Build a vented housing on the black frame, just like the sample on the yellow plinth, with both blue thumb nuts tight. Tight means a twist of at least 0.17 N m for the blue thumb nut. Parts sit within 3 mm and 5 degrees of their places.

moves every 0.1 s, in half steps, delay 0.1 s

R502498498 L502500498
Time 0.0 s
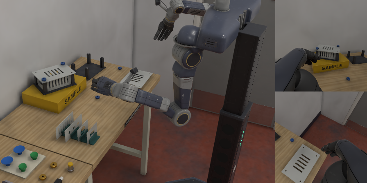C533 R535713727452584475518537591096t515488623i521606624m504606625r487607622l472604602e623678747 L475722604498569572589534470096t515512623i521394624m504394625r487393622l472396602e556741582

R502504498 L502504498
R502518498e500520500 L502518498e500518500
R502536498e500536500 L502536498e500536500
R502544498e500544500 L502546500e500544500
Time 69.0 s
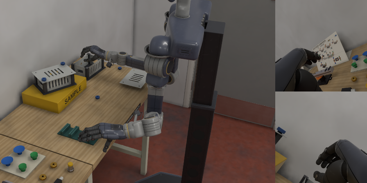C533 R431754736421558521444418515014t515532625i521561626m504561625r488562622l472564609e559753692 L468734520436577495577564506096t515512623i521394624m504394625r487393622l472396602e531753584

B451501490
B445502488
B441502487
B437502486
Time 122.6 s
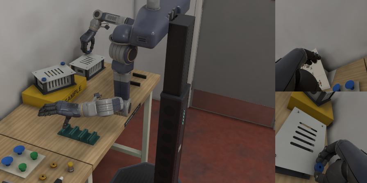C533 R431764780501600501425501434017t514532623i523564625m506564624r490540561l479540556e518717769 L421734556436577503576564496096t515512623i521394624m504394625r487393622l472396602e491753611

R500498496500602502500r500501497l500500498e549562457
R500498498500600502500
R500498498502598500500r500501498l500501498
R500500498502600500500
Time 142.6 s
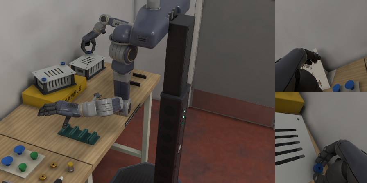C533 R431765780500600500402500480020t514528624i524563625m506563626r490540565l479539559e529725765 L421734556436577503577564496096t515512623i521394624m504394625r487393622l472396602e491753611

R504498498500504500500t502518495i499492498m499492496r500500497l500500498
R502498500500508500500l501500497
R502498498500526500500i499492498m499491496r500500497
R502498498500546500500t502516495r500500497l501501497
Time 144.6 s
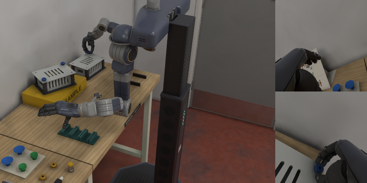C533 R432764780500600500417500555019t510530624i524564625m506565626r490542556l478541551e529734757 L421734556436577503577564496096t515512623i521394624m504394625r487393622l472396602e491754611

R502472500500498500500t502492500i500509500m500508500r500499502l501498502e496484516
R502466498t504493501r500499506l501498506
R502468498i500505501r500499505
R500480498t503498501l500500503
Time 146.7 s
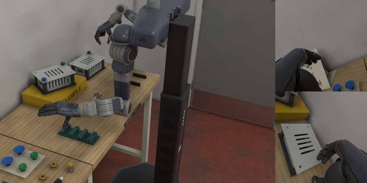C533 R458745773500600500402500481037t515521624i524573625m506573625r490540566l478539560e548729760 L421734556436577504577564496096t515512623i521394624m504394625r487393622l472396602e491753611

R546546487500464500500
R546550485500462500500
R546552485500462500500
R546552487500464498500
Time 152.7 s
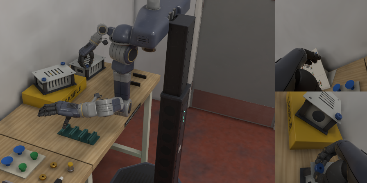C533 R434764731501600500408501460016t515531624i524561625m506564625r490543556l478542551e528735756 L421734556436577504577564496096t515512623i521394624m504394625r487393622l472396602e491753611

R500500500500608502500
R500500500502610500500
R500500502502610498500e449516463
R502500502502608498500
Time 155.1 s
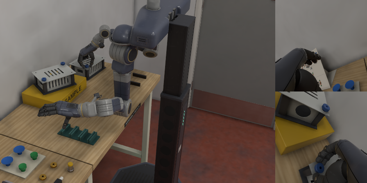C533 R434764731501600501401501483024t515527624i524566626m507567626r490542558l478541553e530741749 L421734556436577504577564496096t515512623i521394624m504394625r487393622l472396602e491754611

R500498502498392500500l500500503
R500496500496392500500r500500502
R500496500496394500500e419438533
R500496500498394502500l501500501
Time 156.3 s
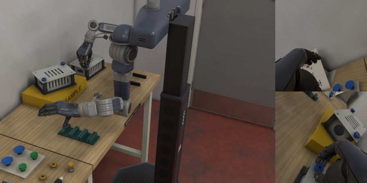C533 R434764732501600500448501415016t514532624i524563625m506563624r491540562l479539556e517726763 L421734556436577503576564496096t515512623i521394624m504394625r487393622l472396602e491754611

R502500498502608500500t504513496r500500497l500500498
R502498498500608502500
R502500496500608502500t503512497i498494498m500494498r499500497l500500498
R502500496502608500500t503511497m500495498r499501498l500501498
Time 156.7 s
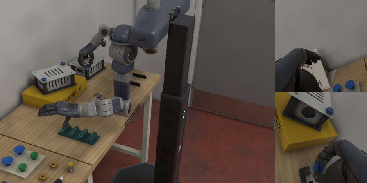C533 R434764732501600500405501470016t514531624i524562625m506563625r491540559l479540554e530737754 L421734556436577503577564496096t515512623i521394624m504394625r487393622l472396602e491753611

R502498496502608500500t503510497
R502500498502610500500i499494498r500501499l500501499e449518459
R502500498502610500500r500501499l500501499
R500500498502608500500
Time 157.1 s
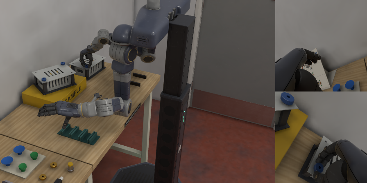C533 R434764732500600499419501558017t515531624i523563625m506563624r490541557l478541552e526745741 L421734556436577503577564496096t515512623i521394624m504394625r487393622l472396602e491753611

R500498498502600500500t501508498i499496499m500497499e408482485
R500498498502562498500t500503500i500499500m500499500
R502498498502512498500t500499500i500501500m500501500r500499501l500499501
R504498500500456500500t501498500i500502500m500502500
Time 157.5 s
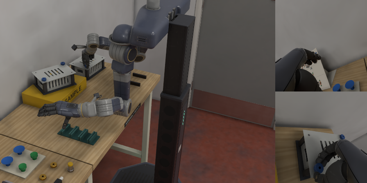C533 R434764731500600500463500593018t514530624i524563625m506563625r490541557l478541551e510743737 L421734556436577503577564496096t515512623i521394624m504394625r487393622l472396602e491753611

R504500500500414500500i500502500e574514515
R504498500500396500500
R502498500500392500500e574500523
R502500500500392500500
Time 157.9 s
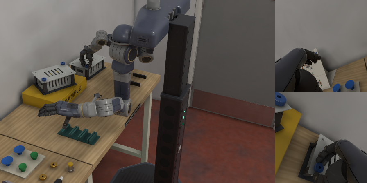C533 R434764731501600500421501561022t515529624i524566625m506565625r490540558l478541552e522745740 L421734556436577504576564496096t515512623i521394624m504394625r487393622l472396602e491753611

R502500500498392500500
R502500502498392500500
R502498504498394502500
R502498504498394500500
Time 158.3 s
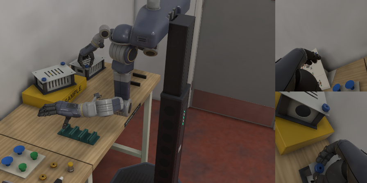C533 R434764732501600501404501473022t515528624i524566625m506566625r490540558l478541552e530739751 L421734556436577504577564496096t515512623i521394624m504394625r487393622l472396602e491753611

R502498502498392500500
R500498500498392500500r500500502l501500501
R500498498498392500500
R500496500498392500500e404440518
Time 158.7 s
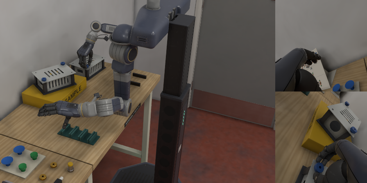C533 R434764732501600501454501411022t515528624i524566625m506566625r490540559l478540553e520727762 L421734556436577503577564496096t515512623i521394624m504394625r487393622l472396602e491753611

R500496500498400500500l500500501
R500496498500438502500
R502498498
R504498500500498500500r500500501l500499501
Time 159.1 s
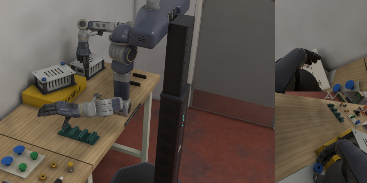C533 R434764732500600500510500401022t515528624i524566625m506565625r490540560l478540554e503717764 L421734556436577504577564496096t515512623i521394624m504394625r487393622l472396602e491753611

hold
R502500500
hold
Rt500499500r500500502l501500501
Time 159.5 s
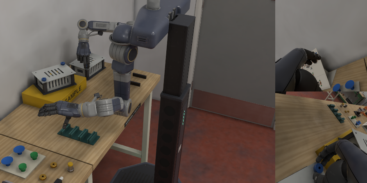C533 R434764732500600500510500401022t515528624i524566625m506565625r490540560l478540555e503717764 L421734556436577503576564496096t515512623i521394624m504394625r487393622l472396602e491753611

R502500500m500501500l501500502
Rr500500502
Ri500501500r500500502l500500502
R502500500r500500502l500500502
Rr500500502
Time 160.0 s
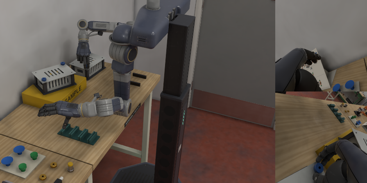C533 R434764732500600500510500400024t515527624i524566625m506566625r490540563l479539557e503717764 L421734556436577504577564496096t515512623i521394624m504394625r487393622l472396602e491753611

Rr500500502l500500502
Rt500504500i500495500m500496500r500500502
hold
R504500500500526500500t499500500i500499500m500501500
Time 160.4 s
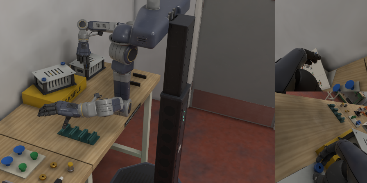C533 R434764732500600500510500400023t515528624i524566626m506566625r490540565l479539559e503717764 L421734556436577504577564496096t515512623i521394624m504394625r487393622l472396602e491753611

R504500502502570500500t500504499i499498499m500499499r500500499e566532507
R504500502502598500500t501511497i499496498m500496498r500500497l500500498
R504498500500606502500t502516495i499492497m500493497l501500497
R502498500500608502500r500500497e584550477
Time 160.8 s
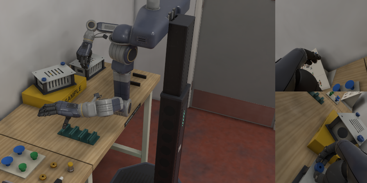C533 R434764732501600501466501406018t515531624i524564625m506565625r490540565l478539559e515723764 L421734556436577504577564496096t515512623i521394624m504394625r487393622l472396602e491753611

R502500498500608500500i499491498m500492498r500500497l501501498
R502498498500608500500m500492498r500500497l501500498
R502498498500608500500r500500497l500500498
R500498498500606500500r500500497l500500498
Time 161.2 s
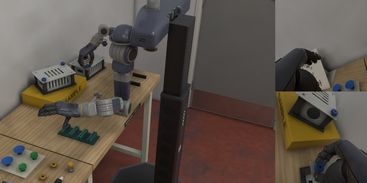C533 R434764732501600500404501471016t515532623i524563625m506564625r490540561l479540555e530735757 L421734556436577504577564496096t515512623i521394624m504394625r487393622l472396602e491754611

R500498500500608500500
R502498500502608500500t501513497i498494498m499494498r500501497l500501498
R502500500502608498500t501512497l500501498e437512465
R500500500502608498500m500495498
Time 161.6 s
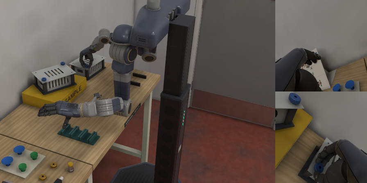C533 R434764732500600499409500540017t515531624i524563625m506564625r490540558l479540553e527744742 L421734556436577503577564496096t515512623i521394624m504394625r487393622l472396602e491754611

R500498502502608498500t501511497i499494498r499501499l500501499
R502498502502584500500t501506498i500497499m500498499r500501500e424486487
R502498500502538500500t500501500i500501500m499500500r500500501l500500501
R504498502500484500500t500499500i500502500m499502500
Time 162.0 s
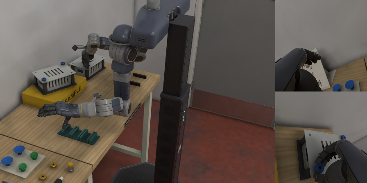C533 R434764731500600500463500593018t515530624i524563625m506564625r490542557l478542552e511743738 L421734556436577504577564496096t515512623i521394624m504394625r487393622l472396602e491753611

R504500502500432500500t500498500i500503500m500503500r500499500
R506500502500402500500m500502500e584512519
R504500500500392500500
R502500500500390500500e567490533
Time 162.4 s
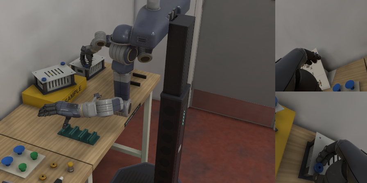C533 R434764732501600500421500562023t515528624i524566625m505566625r490541557l478541553e520745740 L421734556436577504576564496096t515512623i521394624m504394625r487393622l472396602e491754611

R502498500498390500500r500500501
R502498500498392500500t500499500m501500500r500500502l501498503
R502500500498392502500
R502500502498390500500r500500502
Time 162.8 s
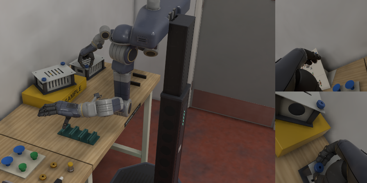C533 R434764732501600501400501494023t515528624i524566625m506566625r491540558l478541553e531740750 L421734556436577504577564496096t515512623i521394624m504394625r487393622l472396602e491754611

R502498502498392500500r500500502l500500502
R500496500496392502500l500500502
R500496500496392502500r500500502
R500496500498392500500r500500502l500500502
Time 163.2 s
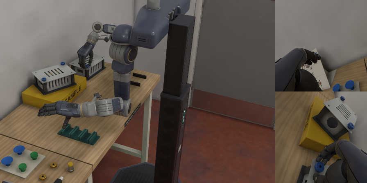C533 R434765732501600501436501423024t515527624i524567625m506567625r491540561l479539556e523728763 L421734556436577503577564496096t515512623i521394624m504394625r487393622l472396602e491754611

R500498498498392500500l500500501e400440508
R500496498498418500500r499500504l500500502
R502496498500464500500t501505499i499498499m500497499r499500503
R504500500500518500500t501511497i499495498m500495498r500500499l501500499
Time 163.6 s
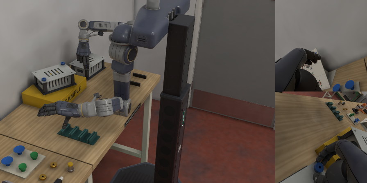C533 R434764732500600500508500400024t515528624i524566625m506567625r490540564l478539559e504716765 L421734556436577503577564496096t515512623i521394624m504394625r487393622l472396602e491753611

R506500500500568500500t501500500i500501500m500500501r500500501l501500501
R506500500502598500500t501504499i500499500m500499500r501500500l501500500e590546501
R504500500502606502500t502510498i500496500m500495499r500501498l500501498
R502500500500608502500t502514496i499493498m499492496r500500497l500500497
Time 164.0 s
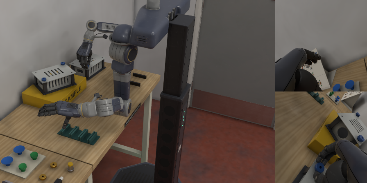C533 R435764732501600501457501410020t515531623i523565625m506566625r490540565l479539559e515722765 L421734556436577504576564496096t515512623i521394624m504394625r487393622l472396602e491753611

R500500500500608500500m499491496
R500500498500608500500i499492498m499489496r500500497l501500498
R500498500500608502500t500512497m500490497l501501498
R500498500500608500500m500491497r500500497l501501498e505548442
